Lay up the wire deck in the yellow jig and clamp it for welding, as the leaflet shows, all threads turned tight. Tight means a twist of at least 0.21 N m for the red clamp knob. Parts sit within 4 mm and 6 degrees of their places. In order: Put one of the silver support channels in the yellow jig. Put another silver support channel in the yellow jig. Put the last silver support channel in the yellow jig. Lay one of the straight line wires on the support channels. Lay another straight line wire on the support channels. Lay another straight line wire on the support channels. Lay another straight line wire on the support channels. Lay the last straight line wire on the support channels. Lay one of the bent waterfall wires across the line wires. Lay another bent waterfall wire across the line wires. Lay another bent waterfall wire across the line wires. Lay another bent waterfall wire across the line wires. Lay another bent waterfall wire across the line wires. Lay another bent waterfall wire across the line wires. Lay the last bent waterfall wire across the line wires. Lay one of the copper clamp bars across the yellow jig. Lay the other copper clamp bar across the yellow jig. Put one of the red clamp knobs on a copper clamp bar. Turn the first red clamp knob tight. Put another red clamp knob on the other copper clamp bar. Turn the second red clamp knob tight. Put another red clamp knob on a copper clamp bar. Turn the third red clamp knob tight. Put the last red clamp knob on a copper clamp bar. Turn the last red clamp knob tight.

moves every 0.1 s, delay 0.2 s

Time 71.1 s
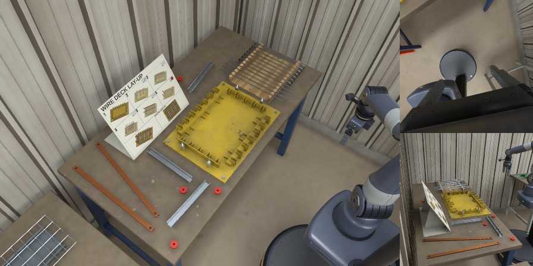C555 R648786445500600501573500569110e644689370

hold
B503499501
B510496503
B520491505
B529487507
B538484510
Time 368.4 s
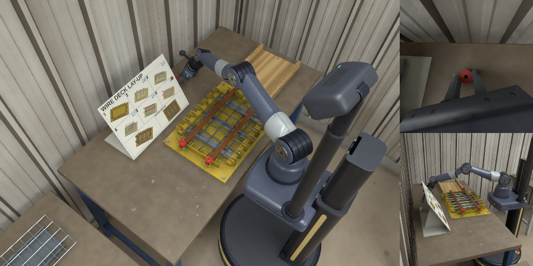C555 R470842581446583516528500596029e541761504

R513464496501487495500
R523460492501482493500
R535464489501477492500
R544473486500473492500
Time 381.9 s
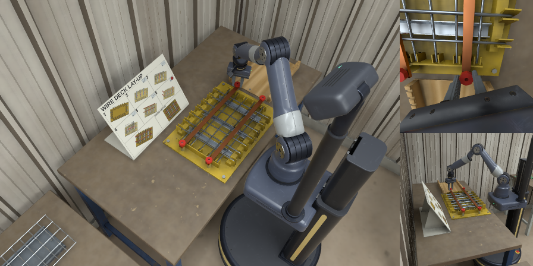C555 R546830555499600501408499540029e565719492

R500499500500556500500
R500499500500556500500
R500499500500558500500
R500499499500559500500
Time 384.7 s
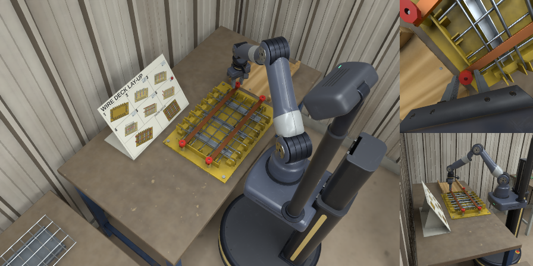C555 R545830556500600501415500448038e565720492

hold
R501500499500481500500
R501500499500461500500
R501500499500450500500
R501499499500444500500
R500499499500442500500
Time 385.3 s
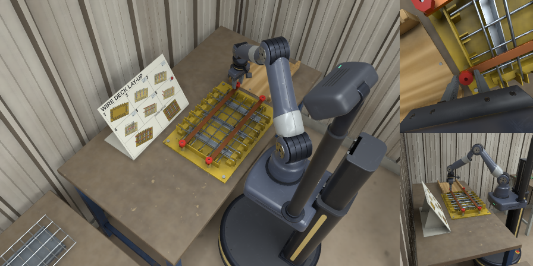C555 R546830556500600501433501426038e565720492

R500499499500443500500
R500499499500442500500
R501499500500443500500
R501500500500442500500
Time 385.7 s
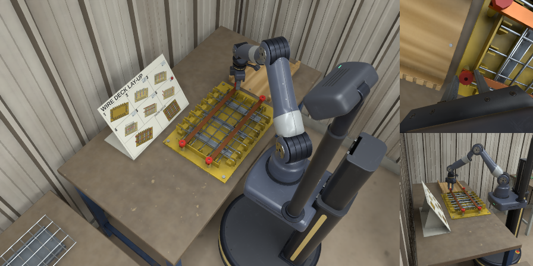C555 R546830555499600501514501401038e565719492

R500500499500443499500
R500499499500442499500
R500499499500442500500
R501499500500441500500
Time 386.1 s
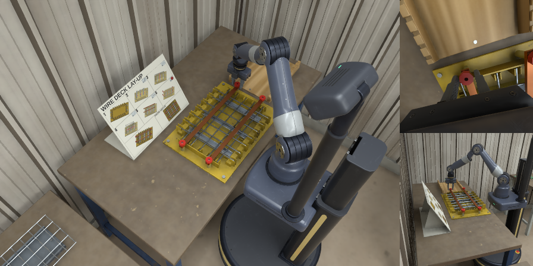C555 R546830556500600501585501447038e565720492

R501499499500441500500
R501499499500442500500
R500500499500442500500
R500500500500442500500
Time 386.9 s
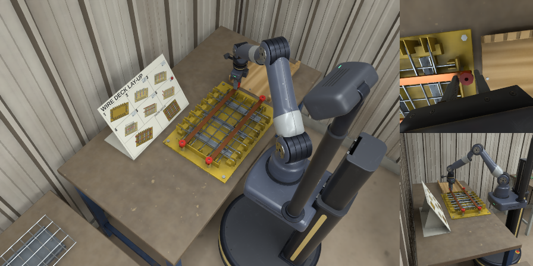C555 R546830556500600501536499593038e565720492

R501500499500442500500
R500499499500443500500
R500499500500443500500
R500499500500446500500
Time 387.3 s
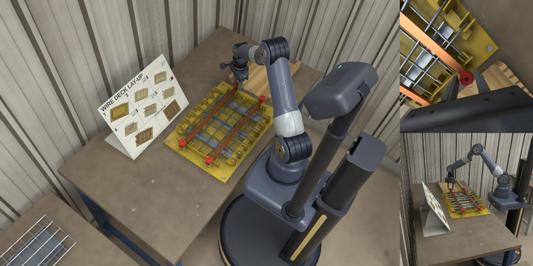C555 R546830555500600501451499587038e565720492

R501500499500453500462
R501499499500472500500
hold
hold
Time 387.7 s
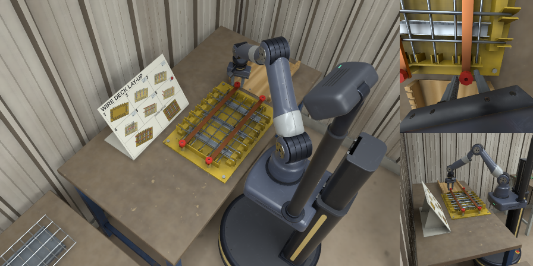C555 R546830555500600501403499525035e565720492

hold
hold
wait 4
R501498500501519500500
R501498500501539500500
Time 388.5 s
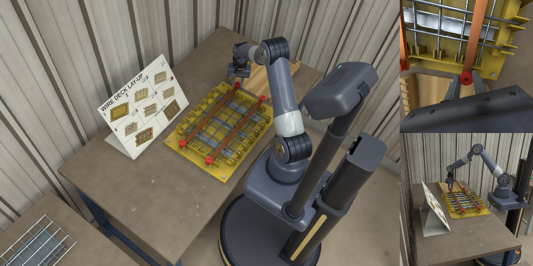C555 R546830555500600501402500517029e565720492

R501498500500550500500
R501498500501554500500
R501498500501557500500
R501498500500558500500
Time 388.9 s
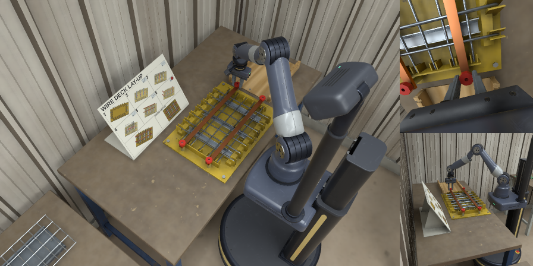C555 R546830555500600500422499562029e565720492

R501498499501557500500
R501498499501558500500
R501498499500559500500
R501498499500558500500
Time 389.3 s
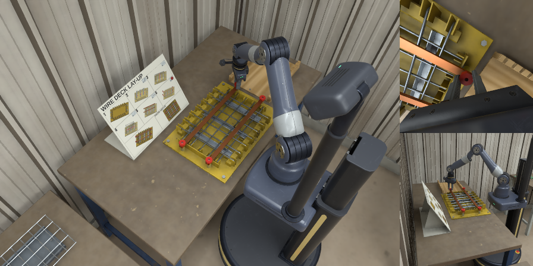C555 R545830556500600501496499600029e565720492

R501498499500558500500
R501498499500557500500
R501498499500558500500
R501498499500558500500
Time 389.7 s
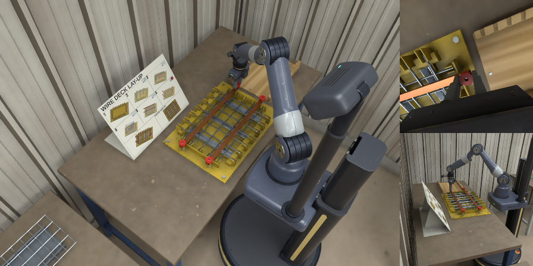C555 R546830556499600501575500566029e565720492

R501498499500558500500
R501498499500559500500
R500498499500557500500
R500498499500558500500
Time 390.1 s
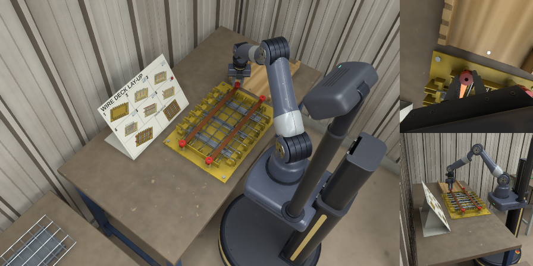C555 R546830556499600501599501484029e565720492

R500498499500558500500
R500498499500558500500
R500498499500558500500
R500498499500557500500
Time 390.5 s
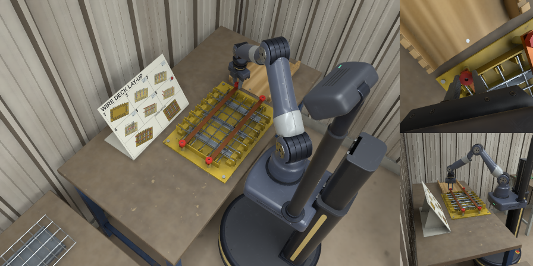C555 R546830556500600501551501414029e565720492

R500498499500558500500
R500498499500555500500
R500498499500549500500
R500498499501540500500
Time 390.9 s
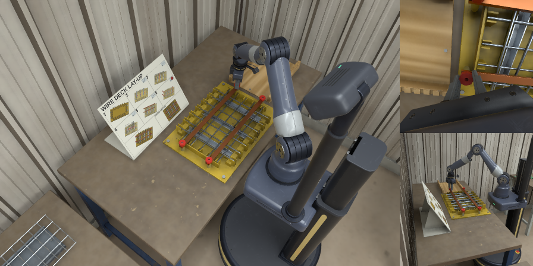C555 R546830556500600501466501406029e565720492

R500498500501526500500
R500498500500515500510
R500498500500507500500
hold
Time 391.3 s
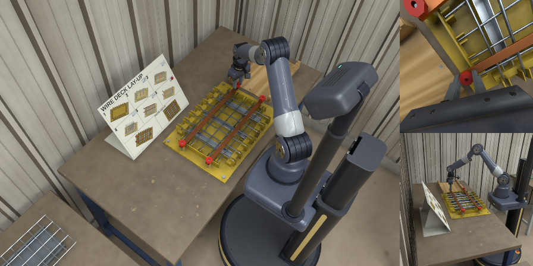C555 R546830555500600501419500441029e565720492

hold
hold
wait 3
R501501499
hold
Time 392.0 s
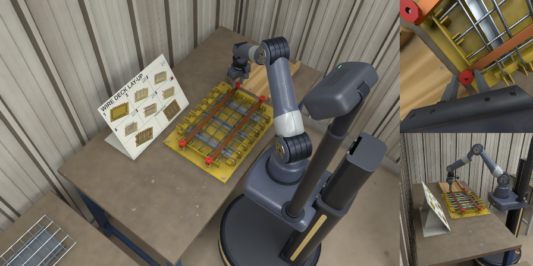C555 R546830556500600501415500447039e565720492

hold
R500499499
hold
R500499499501497500500
R501499499501481500500
R501499499500463500500
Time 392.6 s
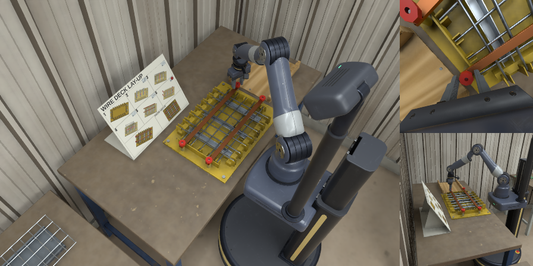C555 R546831556500600501415500447039e565720492

R501499499500452500500
R500499500500445500500
R500499500500443500500
R500500499500442500500
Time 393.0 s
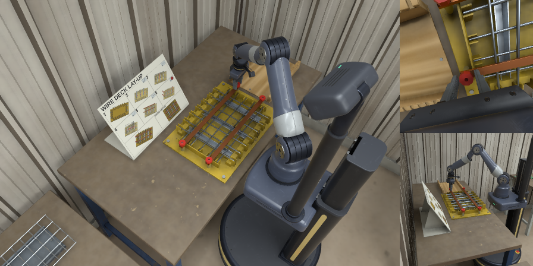C555 R546831555499600501451501413039e565720492

R501500499500443499500
R501499499500442499500
R500499499500443500500
R500499499500443500500
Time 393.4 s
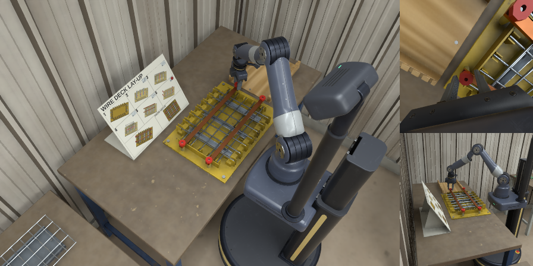C555 R546831555500600501535501406039e565720492

R501499500500442500500
R501499500500442500500
R501499499500443500500
R500500499500442499500
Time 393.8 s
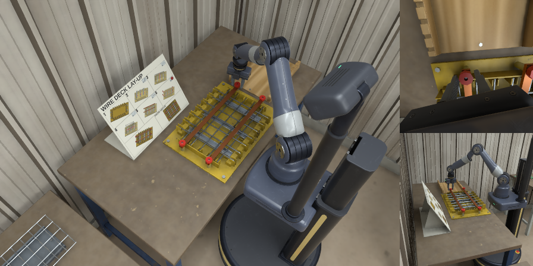C555 R546830555499600501594501467039e565720492

R500500499500441499500
R500499499500442500500
R501499499500442500500
R501499500500443500500
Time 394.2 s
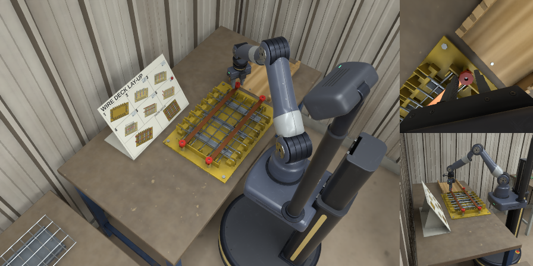C555 R546831555500600501586500551039e565720492

R500499500500442499500
R500499499500442499500
R500500499500442500500
R501500499500442500500
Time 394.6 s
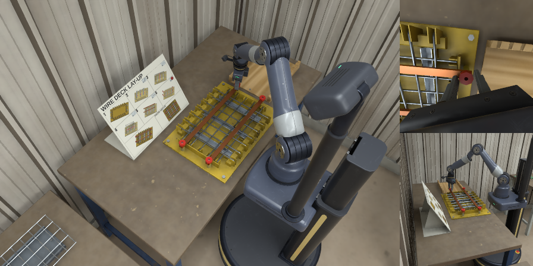C555 R546830556500600501515499599039e565720492

R501499499500443500500
R500499499500443500500
R500499500500447500500
R500500500500454500461
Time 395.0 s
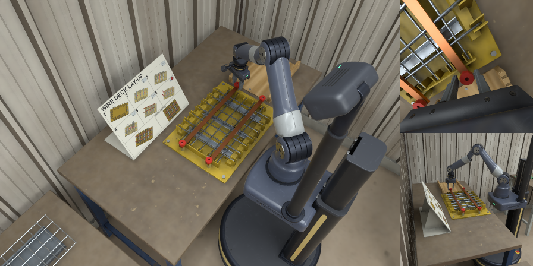C555 R546830555500600501434499575039e565720492

R501500499500472500500
R501499499500491500500
hold
hold
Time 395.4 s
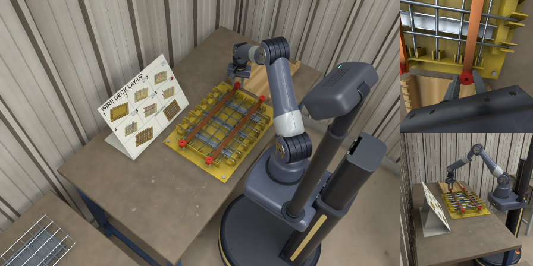C555 R546831556500600501402499520030e565720492

hold
R501499499500519500500
R501499499500539500500
R501499499500551500500
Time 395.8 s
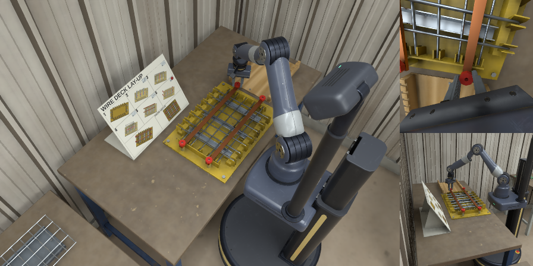C555 R546831556500600501402499522029e565720492

R501499499500555500500
R501499499500558500500
R501499499500557500500
R501499499500558500500
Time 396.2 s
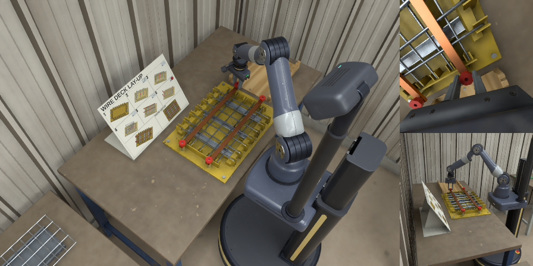C555 R546831556500600501446499584029e565720492

R501499499500558500500
R501499499500558500500
R501499499500558500500
R501499499500558500500
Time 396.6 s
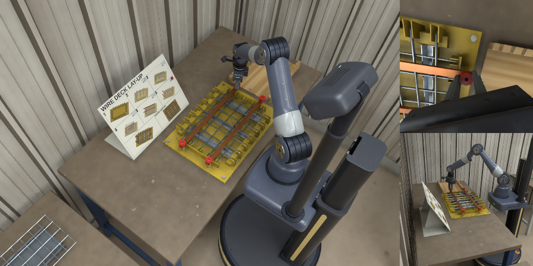C555 R546831556500600501531499595029e565720492

R501499499500559500500
R501499499500558500500
R501499499500557500500
R501499499501558500500
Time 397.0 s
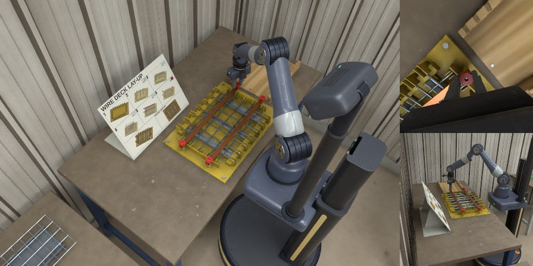C555 R546831556500600501593500537029e565720492

R501499499501557500500
R501499499500558500500
R501499499500557500500
R501499499501558500500
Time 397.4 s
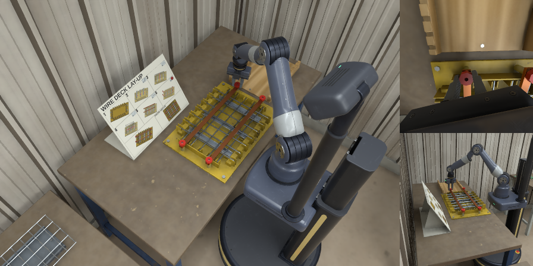C555 R546831556500600501588501452029e565720492

R501499499501558500500
R501499499501557500500
R501499499501558500500
R501499499501558500500
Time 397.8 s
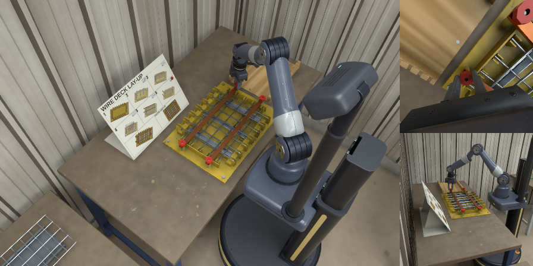C555 R546831556500600501519501402029e565720492

R501499499501556500500
R501499499501548500500
R501499499501538500500
R501499499500526500500
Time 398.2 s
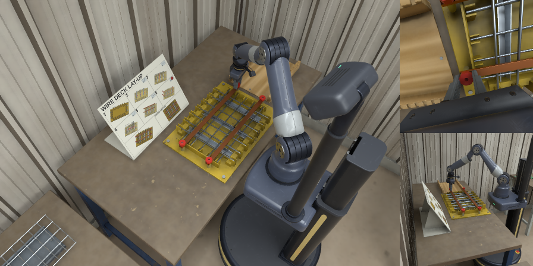C555 R546831556499600501439500421029e565720492

R501499499500516500510
hold
R501499499500502500500
hold
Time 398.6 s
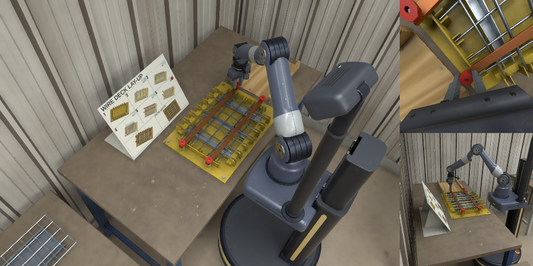C555 R546831555500600501415500447034e565720492

hold
hold
R500499499501475500500
R500498500501451500500
R500498500500443500500
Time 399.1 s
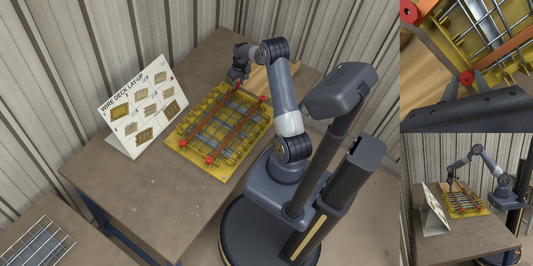C555 R546831555500600501415500448039e565720492

R500499499500443500500
R500500499500442500500
R500499499500443500500
R501499499500442499500
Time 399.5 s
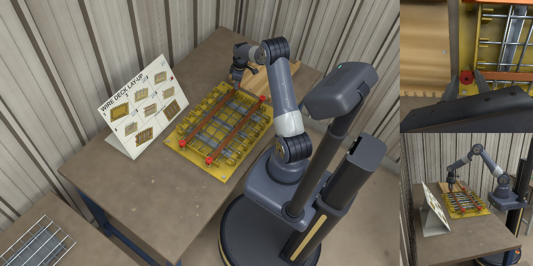C555 R546831556499600501479501402039e565720492

R501499499500443499500
R500500500500443500500
R500500500500443500500
R501499499500443500500
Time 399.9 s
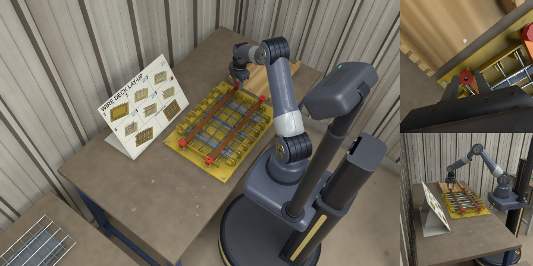C555 R546830555500600501561501421039e565720492

R501499499500443500500
R501499499500442500500
R500500499500442499500
R500499499500443499500
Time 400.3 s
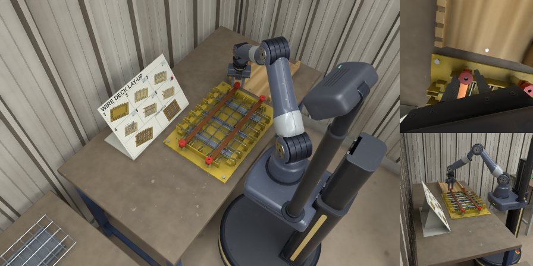C555 R546830555499600501600501496039e565720492

R500499500500442500500
R501499500500443500500
R501500499500442500500
R500500499500443500500
